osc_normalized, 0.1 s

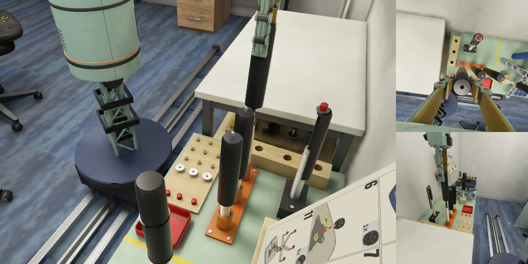R 250 -666 490, 0 0 -100, -78 -63 0, 48. Base. Camera -213 -1197 799, 36 67 -65, 88 -48 0

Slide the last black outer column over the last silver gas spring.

[0.002, -0.001, -0.129, 0.000, 0.000, 0.000, 0.57, 0.000, 0.000, 0.000]
